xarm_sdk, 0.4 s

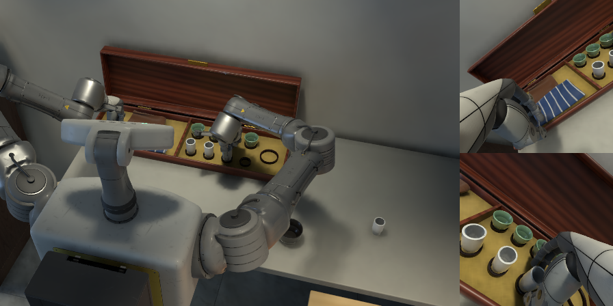R 712 -57 49, 0 0 -100, 100 0 0, 45, tips 13 20 134, 26 81 135, 7 81 135, -11 44 68. L 610 286 162, -9 0 -100, -100 -1 9, 9, tips 17 -38 135, 24 -63 135, 6 -63 136, -11 -64 132. Base. Camera -555 -356 1382, 68 16 -72, 24 -97 2
right.set_servo_cartesian([712.5, -56.7, 48.8, -179.9, 0.1, 90.2])
right.set_gripper_position(371)
right.move_thumb(13.5, 19.6, 134.3)
right.move_index(26.1, 81.3, 135.4)
right.move_middle(7.2, 80.9, 135.1)
right.move_ring(-10.9, 44.5, 68.2)
left.set_servo_cartesian([610.4, 285.9, 162.4, 174.9, -0.2, -89.6])
left.set_gripper_position(70)
left.move_thumb(16.5, -38.4, 134.6)
left.move_index(24.5, -63.1, 135.2)
left.move_middle(6.2, -63.3, 135.6)
left.move_ring(-11.5, -63.8, 131.6)
base.move(0.0, 0.0, 0.0)

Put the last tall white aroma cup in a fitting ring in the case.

right.set_servo_cartesian([712.6, -56.9, 57.8, -180.0, 0.1, 90.2])
right.set_gripper_position(375)
right.move_thumb(13.3, 19.7, 134.3)
right.move_index(25.2, 81.1, 135.4)
right.move_middle(7.1, 80.8, 135.1)
right.move_ring(-10.9, 43.1, 71.2)
left.set_servo_cartesian([610.3, 285.9, 162.3, 174.9, -0.2, -89.6])
left.set_gripper_position(72)
left.move_thumb(16.6, -38.5, 134.6)
left.move_index(24.5, -63.2, 135.2)
left.move_middle(6.2, -63.2, 135.6)
left.move_ring(-11.5, -64.0, 131.8)
base.move(0.0, -0.1, 0.0)
